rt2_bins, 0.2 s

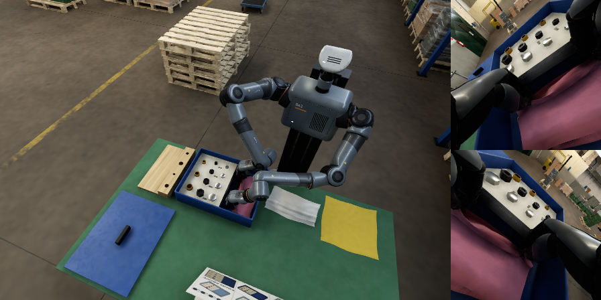R 426 -193 879, 0 0 -100, 25 -97 0, 0, tips 17 43 124, 25 58 124, 6 53 126, -13 49 121. L 588 -151 878, 0 0 -100, -25 97 0, 0, tips 17 -47 123, 25 -61 124, 6 -61 124, -13 -56 121. Base. Camera 1148 80 1985, -58 -31 -76, -51 86 3

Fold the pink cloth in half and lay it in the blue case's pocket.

0 129 121 127 128 128 128 254 128 128 128 128 128 128 128 128 128 128 128 128 129 122 127 128 128 128 255 128 128 128 128 128 128 128 128 128 128 128 128 128 128 128
